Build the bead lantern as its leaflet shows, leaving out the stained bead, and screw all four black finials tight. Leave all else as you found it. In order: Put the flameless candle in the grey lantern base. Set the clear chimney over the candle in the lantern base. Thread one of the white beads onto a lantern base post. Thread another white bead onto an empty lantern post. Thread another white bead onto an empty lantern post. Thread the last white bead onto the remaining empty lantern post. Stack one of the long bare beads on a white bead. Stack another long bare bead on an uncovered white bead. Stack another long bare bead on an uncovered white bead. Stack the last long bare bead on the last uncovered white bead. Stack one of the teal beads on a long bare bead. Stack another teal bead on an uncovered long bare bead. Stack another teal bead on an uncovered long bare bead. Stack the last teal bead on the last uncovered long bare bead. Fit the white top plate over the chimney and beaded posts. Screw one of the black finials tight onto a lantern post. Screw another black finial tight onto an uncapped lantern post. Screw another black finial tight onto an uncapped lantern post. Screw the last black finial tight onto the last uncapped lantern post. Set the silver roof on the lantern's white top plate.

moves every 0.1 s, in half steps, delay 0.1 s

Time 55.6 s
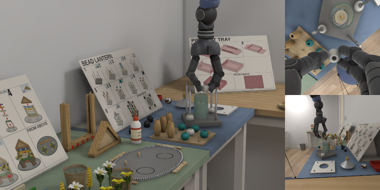C513 R556589688499600500597501523019t500479676i515521677m485521678e642444725

R553452535t500509497i500494498m500493498e559436461
R546460531500498498500t500507497i500495498m500495498e558468483
R528476522t500508497m500494498
Rt500507497m500495498
R502498500i500494499
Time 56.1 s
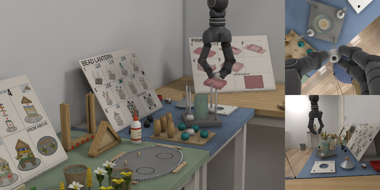C513 R565581694499600499597501524019t500479676i515521677m485521678e654434719

hold
R502498496t500507498
R502512496500500498500
R500530498498500496500
R498536500
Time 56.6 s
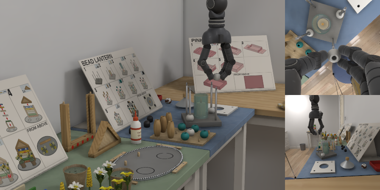C513 R565584694501600499597499524019t500479676i515521678m485521678e653434720

R500530498
R502524496
R504524496
R502528498
R500532498
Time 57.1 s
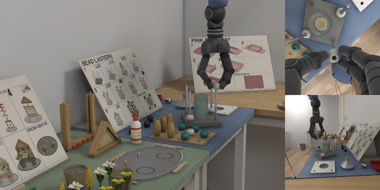C513 R565592694502600499597498524019t500479676i515521678m485521678e648440723

R500544498
R502558498
R502566498e468548524
R502566498t500508497m500494498e468548522
R502560498t500509497i500493497m500493498e472548522
